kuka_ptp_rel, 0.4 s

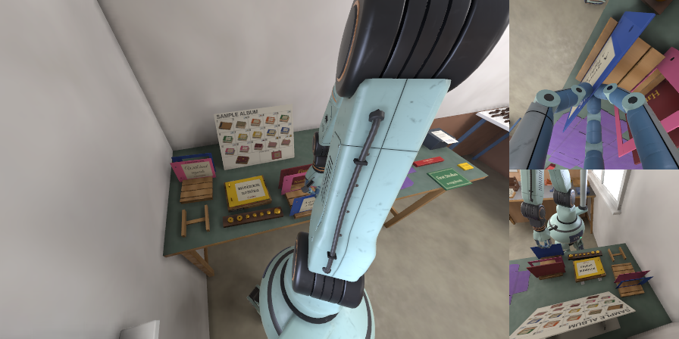R joints 57 10 139 -6 29 -23, 128 -277 147, -13 -5 -99, 87 -49 -9, 2, tips 0 -11 147, 6 4 148, -8 5 147. Torso joints 302. Base. Head -43 50. Camera 27 157 731, 47 -45 -76, -69 -73 0

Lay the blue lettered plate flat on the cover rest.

PTP_REL {A1 0.06, A2 -0.72, A3 -0.16, A4 0.14, A5 0.86, A6 -0.23}
GRIP(0.9)
SET_thumb({thumb_x 0.0, thumb_y 9.9, thumb_z -5.9})
SET_index({index_x -14.1, index_y -8.4, index_z -9.9})
SET_middle({middle_x 12.9, middle_y -7.5, middle_z -8.8})
